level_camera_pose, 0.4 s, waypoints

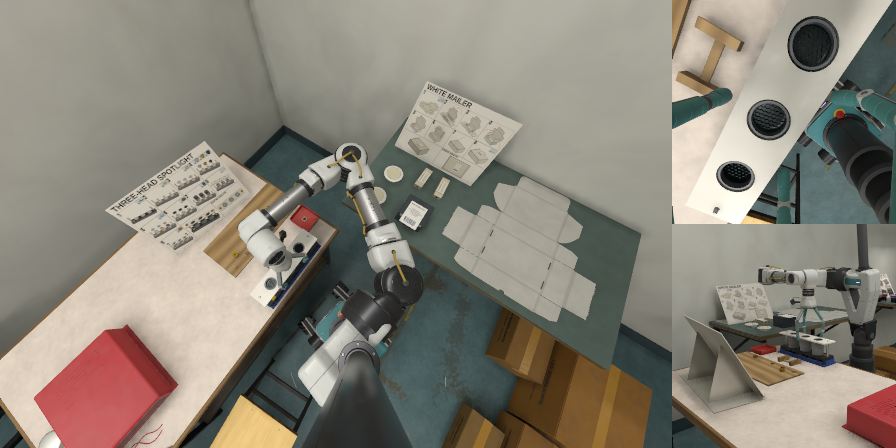R -183 874 153, 0 100 0, 82 0 -58, 117, tips 0 -69 199, 55 31 199, -54 31 199. Base. Camera 986, 0 93 36, 100 0 0
R454719288500600500582500442117t500500500i500500500m500500500 B500500500

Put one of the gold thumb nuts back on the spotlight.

R454719288500600500582500442112t500506500m499500500
